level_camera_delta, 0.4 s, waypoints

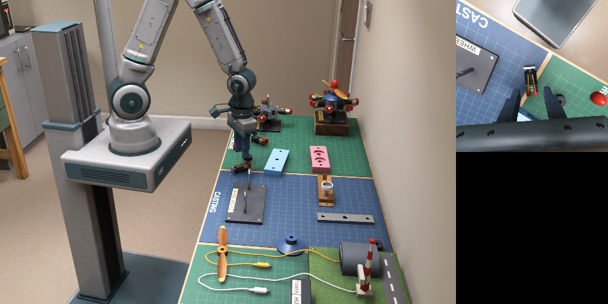R 33 654 1249, 0 100 0, -43 0 90, 37. Base. Camera 1530, -1 47 89, 100 1 0

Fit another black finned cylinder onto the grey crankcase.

R499555499500499500500 B500500500
